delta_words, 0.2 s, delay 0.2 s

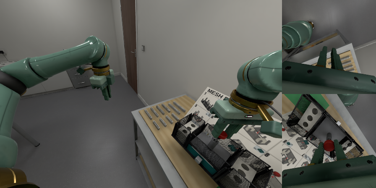R 266 281 184, 0 100 -1, -100 0 5, 28. L -163 269 376, 0 100 0, 22 0 98, 13. Base. Camera 548, 0 56 83, 100 0 0

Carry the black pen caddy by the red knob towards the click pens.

R left 1 up 5 tipaway 0 close 28 L left 1 B505533408
